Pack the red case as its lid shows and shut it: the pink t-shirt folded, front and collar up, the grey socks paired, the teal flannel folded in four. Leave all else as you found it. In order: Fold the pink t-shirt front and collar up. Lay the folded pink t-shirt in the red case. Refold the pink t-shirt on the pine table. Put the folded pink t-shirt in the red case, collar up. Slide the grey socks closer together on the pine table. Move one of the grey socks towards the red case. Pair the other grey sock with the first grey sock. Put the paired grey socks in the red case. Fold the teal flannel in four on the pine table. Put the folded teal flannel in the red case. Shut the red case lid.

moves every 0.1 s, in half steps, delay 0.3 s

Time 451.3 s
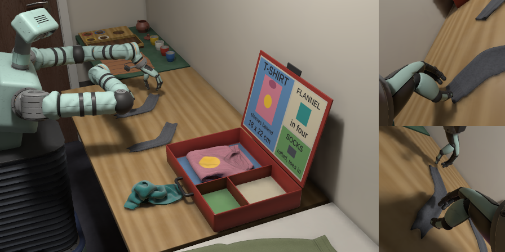C530 R420762743500600500589500545032t513517604i517561605m503562605e430716664 L449762784500600500401500517028t513481605i518440605m503441605e358729814

R496518499 L498518499
R495522497 L500522500
R495522497 L500522500
R494522498 L498520499
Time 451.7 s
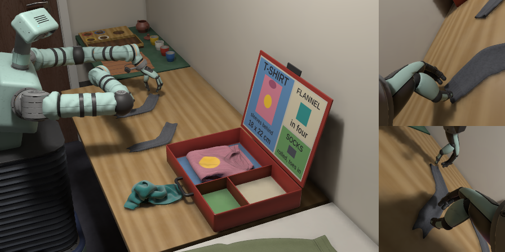C530 R420765743500600500590500544032t513517604i517561605m503562605e429718664 L449765784500600500401500517028t513481605i518440605m503441605e358731813

R494520498502502501500 L498518499
R496514499 L500514500
R499508498 L501508498
R499502498 L499502498
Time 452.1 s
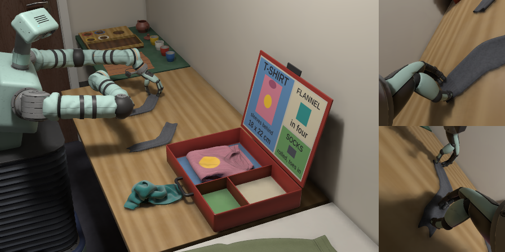C530 R419771743500600500590500544032t513517604i517561605m503562605e429722664 L450771785500600500401500517028t513481605i518440605m503441605e357734813

Rt500506500i500497500m500498500
Rt501511498i500493499m500496499
Rt501514497i500491498m500495499
Rt501508499i500494499m500496500
